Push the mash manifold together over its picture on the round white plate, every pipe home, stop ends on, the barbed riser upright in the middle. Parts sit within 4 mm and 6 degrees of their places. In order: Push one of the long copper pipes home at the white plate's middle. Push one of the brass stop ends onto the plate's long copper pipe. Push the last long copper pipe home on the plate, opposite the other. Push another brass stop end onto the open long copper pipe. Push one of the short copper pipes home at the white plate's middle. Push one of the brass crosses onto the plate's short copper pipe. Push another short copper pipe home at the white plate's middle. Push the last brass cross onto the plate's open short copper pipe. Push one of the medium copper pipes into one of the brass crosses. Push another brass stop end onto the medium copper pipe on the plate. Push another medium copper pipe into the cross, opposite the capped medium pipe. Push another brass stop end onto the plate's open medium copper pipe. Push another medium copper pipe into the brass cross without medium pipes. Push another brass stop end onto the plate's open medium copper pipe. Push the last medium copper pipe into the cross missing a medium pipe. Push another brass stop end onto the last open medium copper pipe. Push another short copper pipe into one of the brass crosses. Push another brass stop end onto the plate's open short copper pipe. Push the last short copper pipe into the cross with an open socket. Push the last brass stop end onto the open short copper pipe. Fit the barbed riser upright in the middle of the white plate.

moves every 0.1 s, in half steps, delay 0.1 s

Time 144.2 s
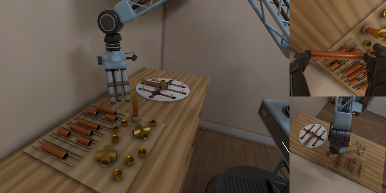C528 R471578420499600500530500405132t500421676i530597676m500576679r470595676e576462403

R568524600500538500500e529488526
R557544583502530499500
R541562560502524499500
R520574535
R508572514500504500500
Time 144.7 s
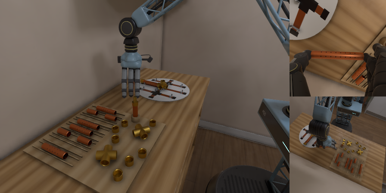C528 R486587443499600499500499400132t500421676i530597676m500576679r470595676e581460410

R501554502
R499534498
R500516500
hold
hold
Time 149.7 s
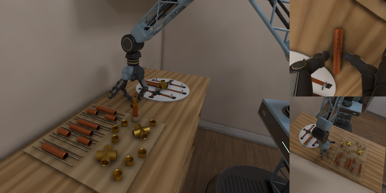C528 R487602445499600500400499503034t500468676i530620661m500525678r470625656e568466396

R500506500t500508498i500501499m500489497r500495504
Rt500502500i500505496m500501500r500501499
Rt500501501m500505501
Rr500505496
Rr500504496
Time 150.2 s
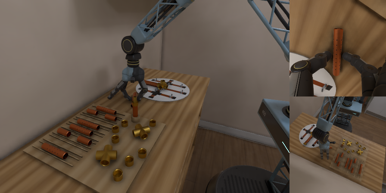C528 R487603445499600500400499502029t500472676i530624658m500524677r470622660e568466396

Rr500502498
hold
hold
R502502499499500498500
R504504499t500502500
Rt500505500m500496501
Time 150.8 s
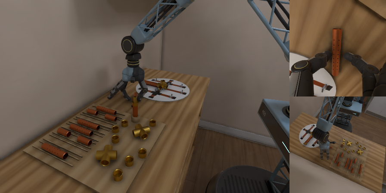C528 R487603444500600500400500502031t500472676i530624657m500526678r470625657e568467396

R503502500t500505500m500496500
Rt500505500m500495500
Rt500506500m500494500
hold
Rt500506500m500495500
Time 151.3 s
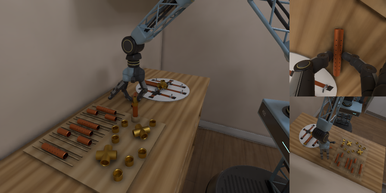C528 R487603445500600500400500502020t500477676i530624657m500520678r470625657e568467396

Rt500503499m500496498
Rt500506497i500496503m500490496r500495505
Rt500509496i500493506m500485494r500493506
Ri500493506r500493506
R503498500t500510496i500492506m500485494r500492506
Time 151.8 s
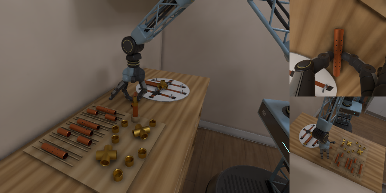C528 R487603445500600500400500502016t500479676i530620661m500519678r470620661e568467396

R511490504500496500500i500492506r500492506
R535480515500484500500t500509497i500492506r500492506
R561472528500470503500i500492505r500492505
R587468538500460503500i500492505r500492505
R604468542500454500500i500493504r500493504
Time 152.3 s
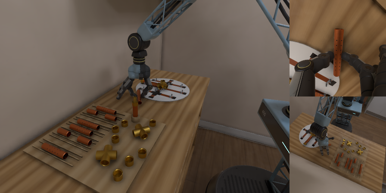C528 R496599448499600500401499488016t500479675i530608670m500519678r470608670e574462398

R609472546500450500500i500493504r500493504
R612472546500450500500
R612472546500450500500i500495503r500495503
R610472545499450498500
R610472547499450498500
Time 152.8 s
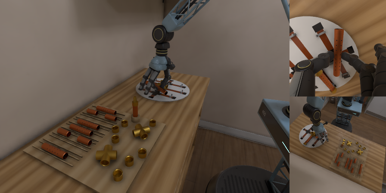C528 R524592460498600499416498446016t500479675i530600675m500519678r470600674e595450405

R609474549499450498500
R601482542500454500500
R589494536500460500500
R561518525499472498500e517498512
R534540516499484498500
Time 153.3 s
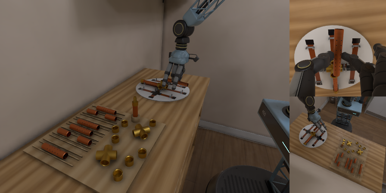C528 R550588470498600498444497417016t500479675i530598675m500519678r470599675e612444409

R511546507
R504534502
R502518499
hold
hold
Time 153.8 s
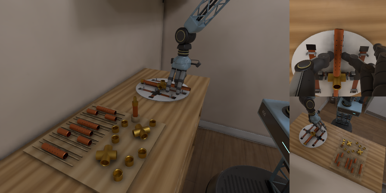C528 R553597472499600497448497415016t500479675i530598675m500519678r470599675e610446413

hold
R496506498497498497500
R495512497498498494500
R496516498498498494500
R497514500
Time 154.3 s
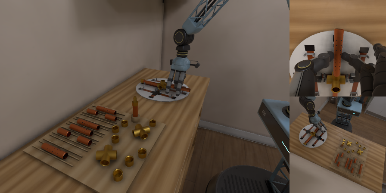C528 R552598471502600496449498414016t500479675i530598675m500519678r470599675e608447414

R500512503
R495508504
R491502505
R486500508501500502500
R483500511
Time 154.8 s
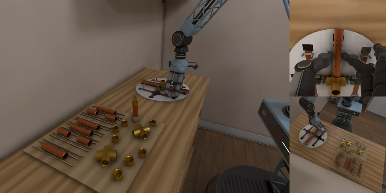C528 R551601472502600496449498414016t500479675i530598675m500519678r470599675e606449416

R483500511503500503500
R487500506
R493500503
R497500503500500503500
R498500501
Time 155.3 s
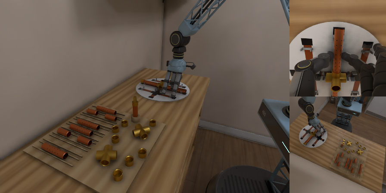C528 R548601474501600497449498414016t500479676i530598675m500519678r470599675e604450417

hold
hold
Rt500507498m500489496
Rt500502499m500496499
Rt500499500m500501500
hold
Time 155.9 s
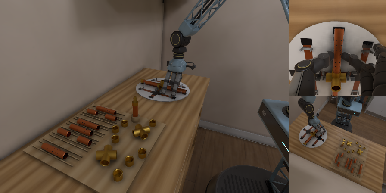C528 R548601474500600497449497414017t500478676i530598675m500519678r470599675e605450417

R500500500t500499500m500501500
Rm500501500
Rt500497500m500503500
R500500500t500499500i500502499m500501500r500502499
R499490498t500496500i500503498m500504500r500503498
R498478494499496498500t500493500i500514491m500507500r500514492
R490466478497486493500t500493500i500515491m500507500r500519488
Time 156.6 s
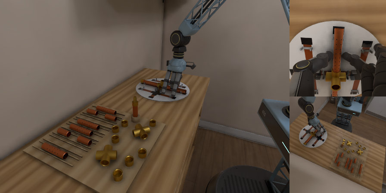C528 R547600474500600497449497414025t500475676i530600674m500523678r470601674e605450417

R478460454493474488500i500516489r500518487
R463460425492458481500i500513490
R453462404490446475500i500506495r500509492
R448466391492440471500i500505496r500508493
R448466388493438469500i500505496
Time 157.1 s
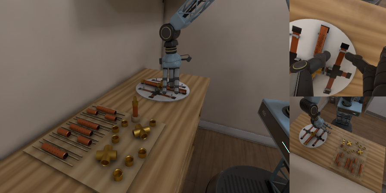C528 R540590457516598493480497402037t500469676i530617663m500529678r470617663e603448411

R447466386498438468500i500505496
R447466386499438467500i500505496r500503497
R447468383502438468500i500504496r500503497e442516444
R450468384506438469500
R450468384512438470500r500503497
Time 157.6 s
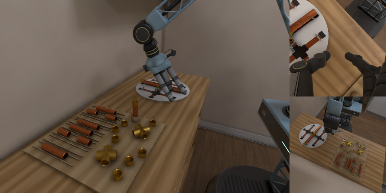C528 R526580426544589513539494408037t500469676i530623658m500529678r470619662e588452396

R451468385516438472500
R451470382517438473500r500503497
R453476381518438475500r500503497
R456494391521440478500
R462518405520446484500r500505496
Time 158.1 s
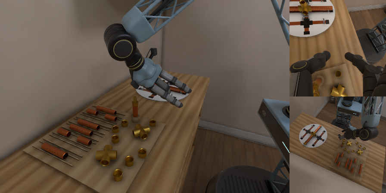C528 R515573400546575547577492437037t500469676i530624657m500529678r470616664e579455382

R475546430515462490500
R486566460509478495500
R494576487503492497500r500505496
R499572496r500504496
R500556500500500500500
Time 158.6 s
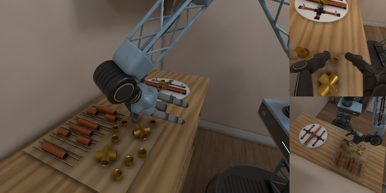C528 R509588388538566565590491457037t500469676i530624657m500529678r470622660e566466371

R500536500r500504496
R501516502r500503497
R501504502
hold
Rr500503497
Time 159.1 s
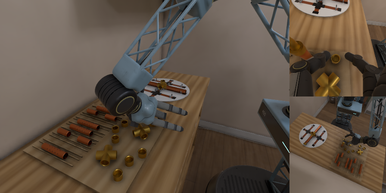C528 R510593388538566565590491457037t500469676i530624657m500529678r470619662e564468370

R500500500
R496508498r500503497
R493518498r500503497
R494530499498502501500r500503497
R498534501r500503497
R500530500500500500500r500503497
R502522499t500502500m500498500r500508493
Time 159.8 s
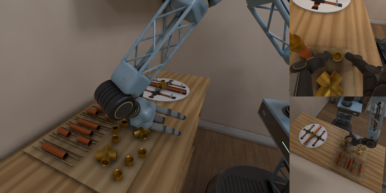C528 R508598387538567564589491456037t500469676i530624657m500529678r470617664e561471370

R502512499t500505500m500494500
hold
Rt500505500m500494500
Rt500505500m500494500
Rt500506500m500494500
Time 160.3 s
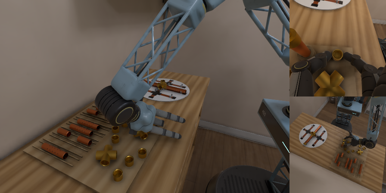C528 R508601387537567564590492456028t500472676i530624657m500524678r470622660e559472370

Rt500501499m500498499
Rt500506498i500497502m500491496r500501499
Rt500511496i500493506m500483493r500498502
Rt500515495i500492506m500478491r500494505
Ri500492506m500480492r500492506
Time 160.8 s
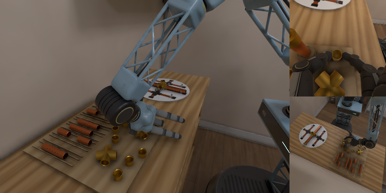C528 R508601387537567564590492456023t500473676i530622659m500520678r470621661e559472370

R500492500t500515495i500492506m500480492r500491506
R500476500i500492505r500494505
R501448502t500513496i500492505m500483494r500498501
R501424502t500508498i500492505m500490497r500500499
R501410502t500507498i500492504m500492498r500498501
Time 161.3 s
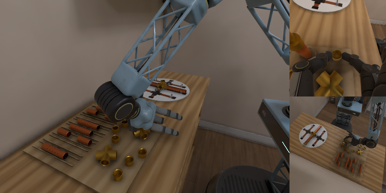C528 R509596387538567564590491457022t500474676i530609668m500520677r470608670e562470370

R501406502497504500500i500493504m500490497r500494503
R502414509494518502500t500509497i500493504m500487495r500493504
R504426520488534507500t500510496m500485494
R503452536480558514500t500512496i500495503m500483493r500495503
R508474545475576520500t500513496i500495503m500481493r500496502
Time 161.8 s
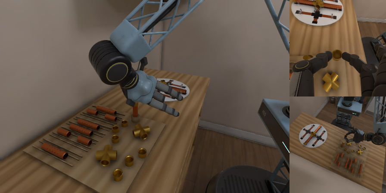C528 R509573389544572553582492443022t500474676i530599674m500520678r470601674e574459377

R511490552475586526500t500514495m500479491
R513498551478590530500i500498501
R515498550484592534500r500498500
R515500550488592536500m500479492
R519500549493590539500r500498501
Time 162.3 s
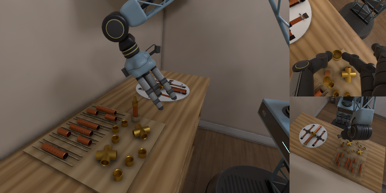C528 R512571399546589506529491405022t500475675i530595676m500520678r470597676e582454390

R519502546499590540500
R519502546506590539500
R520502543512590537500
R520500541516588533500
R519500536519584531500
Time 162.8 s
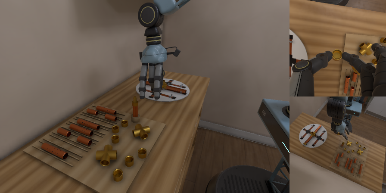C528 R516572412504599486448490415022t500475675i530595676m500520678r470595676e609441390

R514502530522574524500
R512502524521562516500
R509504521520554512500
R509504521520550512500
R508502519520548509500
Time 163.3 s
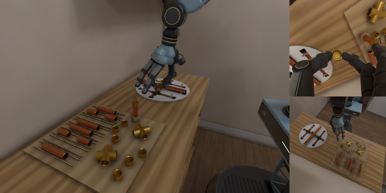C528 R519572419485599506412489453022t500475675i530595676m500520678r470595677e618437383

R505502516521546506500
R505504516519546505500
R504504517520546502500
R505504519521546501500
R504506517523548500500
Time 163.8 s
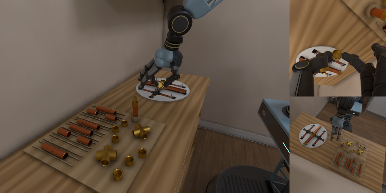C528 R521573424486595528401489491022t500475675i530595676m500520678r470595677e618437378

R505506519522548498500
R503520523523554494500e426526465
R503538526527562491500e397540468
R500558523524556491500e388550482
R501572517518540493500e400550491
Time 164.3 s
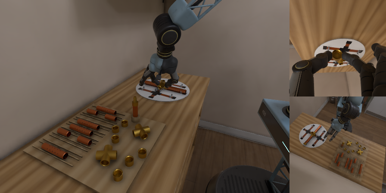C528 R522576430508587548407488535022t500475675i530595676m500520678r470595677e602442371

R503578510509522495500
R501578502
R501566502
R502546499
R500526497
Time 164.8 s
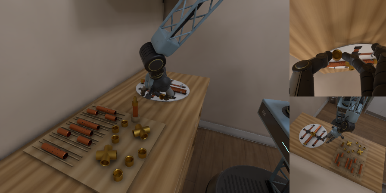C528 R523595433521583552415488552022t500475675i530595676m500520678r470595677e582453369

Rt500512496m500483493r500499500
Rt500508498i500499500m500489497
Rt500506498m500491497
hold
R498502501
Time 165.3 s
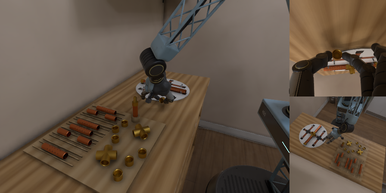C528 R523598433520583552415488552023t500474676i530594676m500521678r470594677e580454369

R500508503i500501500
R500514503502500499500
R501518502
R500516500
R500512500
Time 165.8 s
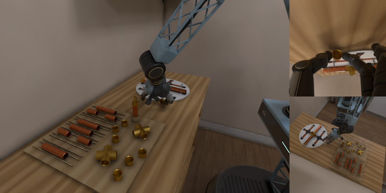C528 R523601433521582553415488552023t500474676i530595676m500521678r470594677e578456368

R500508500
hold
Rt500507498m500489496
Rt500508497m500487495r500501500
Rt500510497m500484494
